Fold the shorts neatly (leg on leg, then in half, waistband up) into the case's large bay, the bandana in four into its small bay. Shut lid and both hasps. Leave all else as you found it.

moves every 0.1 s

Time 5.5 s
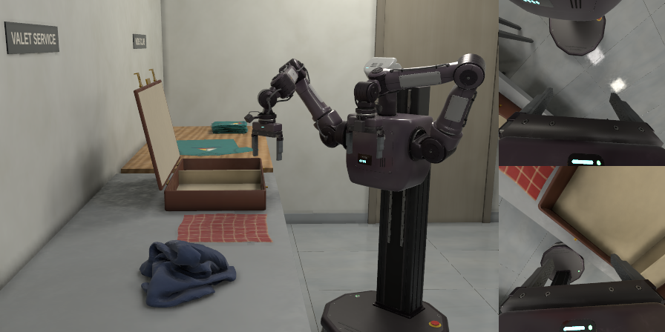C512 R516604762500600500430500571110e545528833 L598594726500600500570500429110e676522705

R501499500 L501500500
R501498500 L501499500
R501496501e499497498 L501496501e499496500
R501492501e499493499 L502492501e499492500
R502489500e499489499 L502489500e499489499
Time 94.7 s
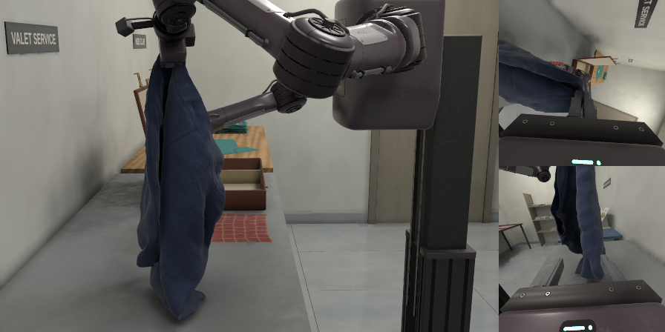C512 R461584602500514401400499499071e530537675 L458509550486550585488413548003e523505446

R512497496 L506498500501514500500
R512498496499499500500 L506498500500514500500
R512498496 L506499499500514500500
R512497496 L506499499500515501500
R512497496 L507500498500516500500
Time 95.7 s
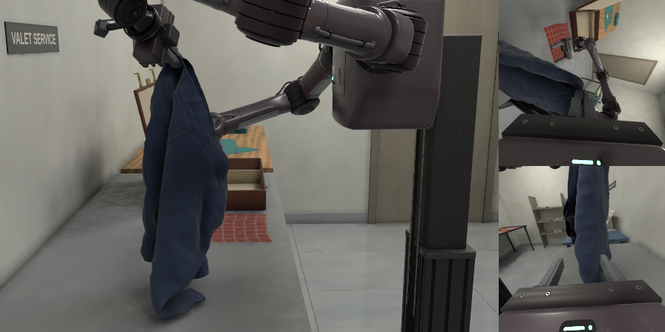C512 R472582599502512401400500498071e541539679 L463509549535549580516413547003e510487459

R510497496499499500500 L506499497500515500500e489459529
R509498497 L506499497500514501500e492456533
R509498498 L505499497500513501500e496456534
R509498497 L505499497500512500500e499462532
R508497497 L506499496500511500500e500472527
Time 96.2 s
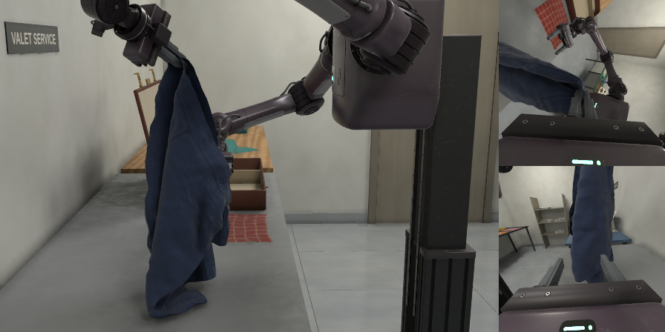C512 R476582597503511401400500497071e544539680 L465509548554550568528413542003e507465474

R507498497 L506500495500510500500
R506498497 L505500495500509500500
R506499497500499500500 L504500496500508500500
R505499498 L503500498500506499500
L502499499501503499500
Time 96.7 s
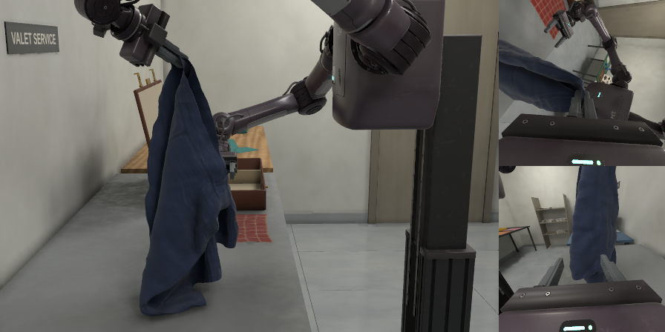C512 R479581597504511401400500496071e546539681 L466509546563550559533413537003e508458484

L502499499501501500500
R502499498
L503499498
hold
hold
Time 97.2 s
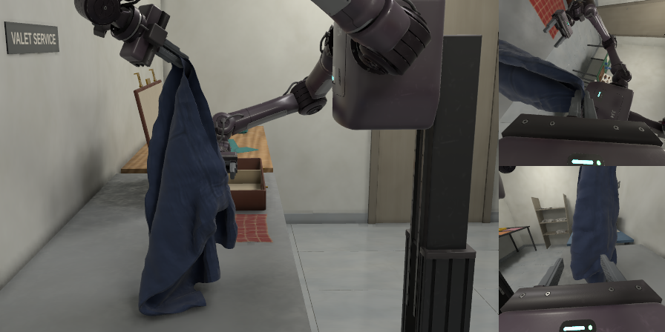C512 R479581596504511401400500496071e546539681 L466509546563550560533413537003e508458484

hold
hold
hold
hold
hold
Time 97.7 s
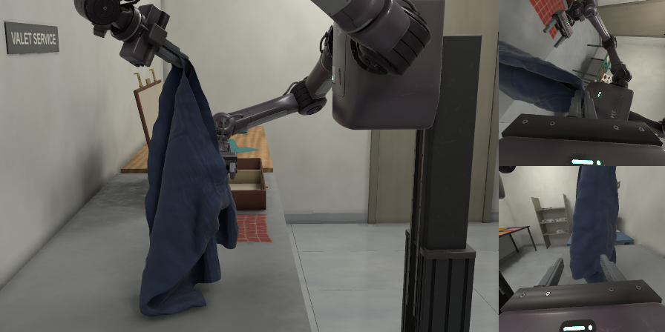C512 R479581596504511401400500496071e546539681 L466509546563550560533413537003e508458484

hold
hold
hold
hold
hold
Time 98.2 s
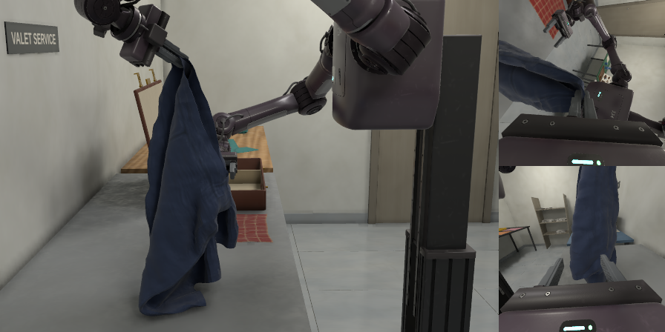C512 R479581596504511401400500496071e546539681 L466509546563550560533413537003e508458484

hold
hold
hold
hold
hold
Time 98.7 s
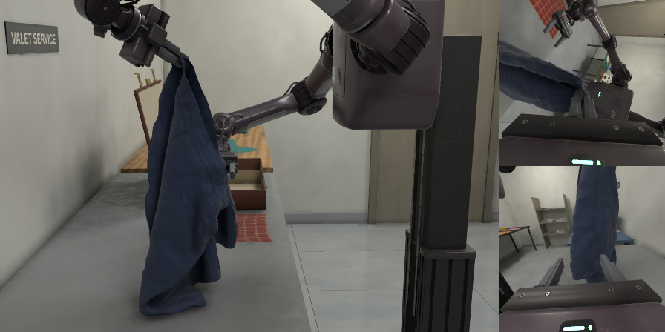C512 R479581596504511401400500496071e546539681 L466509546563550560533413537003e508458484

hold
hold
hold
hold
hold
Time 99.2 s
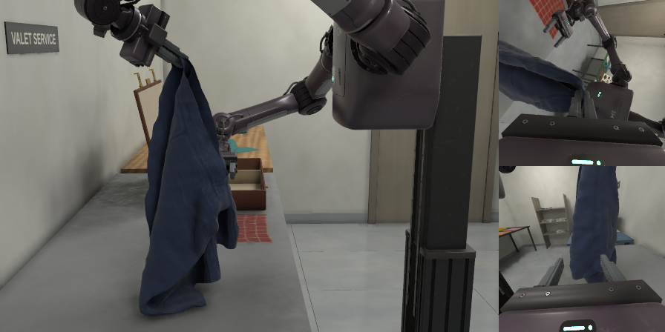C512 R479581596504511401400500496071e546539681 L466509546563550560533413537003e508458484

hold
hold
hold
hold
hold
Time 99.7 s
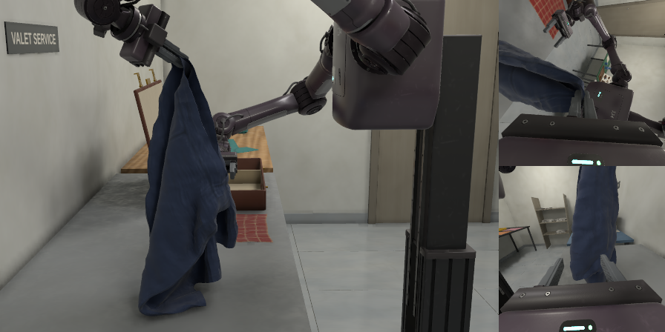C512 R479581596504511401400500496071e546539681 L466509546563550560533413537003e508458484

hold
hold
hold
hold
hold
